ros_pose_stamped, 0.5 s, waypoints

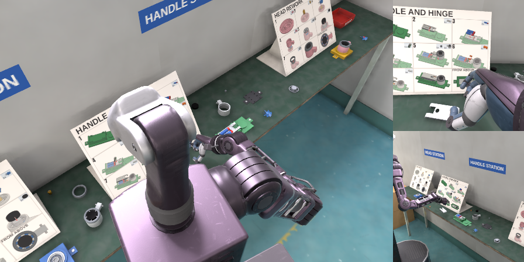R 430 -209 104, 7 60 -80, 99 -12 -1, 26, tips 13 13 90, 13 65 91, 5 37 62, -8 33 55, -18 33 50. Base. Camera -155 56 1025, 56 -28 -78, -45 -89 0
pose: {position: {x: 0.4297, y: -0.2087, z: 0.1045}, orientation: {x: -0.712, y: -0.626, z: -0.236, w: 0.214}}
gripper: {position: 0.0258}
thumb: {thumb_x: 0.0129, thumb_y: 0.0127, thumb_z: 0.0902}
index: {index_x: 0.0132, index_y: 0.0655, index_z: 0.0913}
middle: {middle_x: 0.0053, middle_y: 0.0368, middle_z: 0.0619}
ring: {ring_x: -0.0083, ring_y: 0.0334, ring_z: 0.0552}
little: {little_x: -0.0182, little_y: 0.0327, little_z: 0.0495}
base: {forward: 0.0000, left: 0.0000, turn_left: 0.000}

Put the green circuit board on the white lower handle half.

pose: {position: {x: 0.3995, y: -0.1126, z: 0.1014}, orientation: {x: -0.505, y: -0.827, z: -0.164, w: 0.186}}
index: {index_x: 0.0132, index_y: 0.0653, index_z: 0.0912}
middle: {middle_x: 0.0053, middle_y: 0.0368, middle_z: 0.0620}
ring: {ring_x: -0.0083, ring_y: 0.0333, ring_z: 0.0551}
little: {little_x: -0.0180, little_y: 0.0327, little_z: 0.0491}
base: {forward: 0.0000, left: 0.0001, turn_left: 0.000}
